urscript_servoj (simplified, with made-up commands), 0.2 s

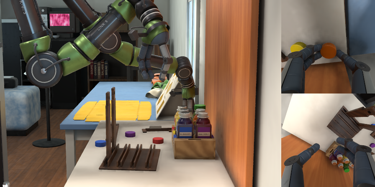R joints -9 8 126 -35 -107 -140, 488 -220 284, 0 0 -100, -64 77 0, 41, tips 0 -30 145, 12 28 147, -12 29 146. L joints 17 31 45 -33 -54 -109, 650 428 19, 8 -9 -99, 32 95 -6, 32, tips 0 27 146, 12 -23 147, -12 -22 147. Torso joints 723. Base. Camera 475 -1487 425, -2 99 -15, 100 2 0
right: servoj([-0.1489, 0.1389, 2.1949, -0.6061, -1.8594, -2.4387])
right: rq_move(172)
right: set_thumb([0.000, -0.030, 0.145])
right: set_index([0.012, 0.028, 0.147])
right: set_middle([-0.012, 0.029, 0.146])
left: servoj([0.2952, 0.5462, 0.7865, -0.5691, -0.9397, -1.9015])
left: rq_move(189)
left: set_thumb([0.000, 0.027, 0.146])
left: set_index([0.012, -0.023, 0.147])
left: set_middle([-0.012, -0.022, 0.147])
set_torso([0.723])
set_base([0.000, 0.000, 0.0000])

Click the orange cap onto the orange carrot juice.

right: set_thumb([0.000, -0.029, 0.145])
right: set_middle([-0.012, 0.028, 0.146])
left: servoj([0.2981, 0.5434, 0.7928, -0.5560, -0.9428, -1.9108])
left: rq_move(225)
left: set_thumb([0.000, 0.004, 0.137])
left: set_index([0.012, -0.006, 0.141])
left: set_middle([-0.012, -0.006, 0.141])
set_base([0.000, 0.000, -0.0003])
